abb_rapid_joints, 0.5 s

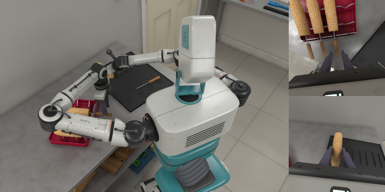R joints 95 -14 -109 49 -112 49 61, 680 157 80, 67 22 -71, 31 -95 0, 39. L joints 114 60 -108 119 102 -88 116, 387 260 101, 0 0 -100, 85 -52 0, 36. Torso joints 330. Base. Camera -488 435 1134, 62 -28 -73, -42 -91 -2
T_ROB_R: MoveAbsJ [94.5,-14.2,-109.1,48.8,-111.9,48.9,60.8], vmax, fine, tool0;
T_ROB_R: g_MoveTo 39.3;
T_ROB_L: MoveAbsJ [114.4,60.2,-107.7,119.5,102.3,-87.5,115.6], vmax, fine, tool0;
T_ROB_L: g_MoveTo 36.2;
Set_torso [329.7];
Set_base [0.0,0.0,0.0];

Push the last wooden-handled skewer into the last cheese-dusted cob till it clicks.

T_ROB_R: MoveAbsJ [103.6,11.2,-108.3,82.8,-110.5,43.8,55.0], vmax, fine, tool0;
T_ROB_R: g_MoveTo 35.2;
T_ROB_L: MoveAbsJ [115.0,53.6,-108.4,116.4,104.2,-85.6,122.2], vmax, fine, tool0;
Set_base [0.0,0.1,0.0];
